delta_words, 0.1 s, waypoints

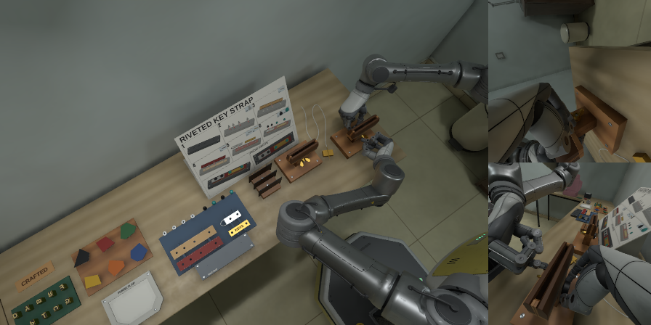R 415 1063 555, 27 92 -28, -83 8 -54, 14, tips 15 28 134, 18 66 135, 7 49 67, -11 47 60. L 439 1046 492, -48 47 74, -87 -18 -45, 0, tips 23 -48 87, 19 -52 134, 7 -47 80, -11 -44 71. Base. Camera 1135, 0 93 36, 100 0 0

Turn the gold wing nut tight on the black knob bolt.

R away 1 tipaway 0 close 14t498517496i502484495m500499501r500499500 L right 6 up 9 away 10 tipleft 1t500500500i500500500m500501500r500500500 B500500500
